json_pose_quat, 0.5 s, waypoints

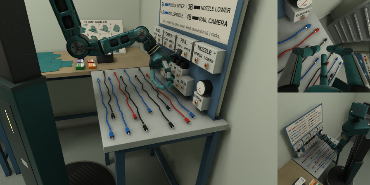R 281 -396 123, -42 -59 -68, -91 29 31, 21, tips 0 -20 151, 15 9 150, -15 9 151. Base. Camera -360 -697 444, 73 50 -46, 57 -82 2
{"arm": {"position": [0.281, -0.396, 0.123], "rotation": [0.385, 0.588, -0.704, 0.101], "gripper": 0.021, "thumb": [0.000, -0.020, 0.151], "index": [0.015, 0.009, 0.150], "middle": [-0.015, 0.009, 0.151]}, "base": [0.000, 0.000, 0.000]}

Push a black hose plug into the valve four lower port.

{"arm": {"position": [0.317, -0.411, 0.049], "rotation": [0.416, 0.578, -0.699, 0.071], "gripper": 0.027, "thumb": [0.000, -0.022, 0.153], "index": [0.019, 0.011, 0.153], "middle": [-0.019, 0.011, 0.153]}}
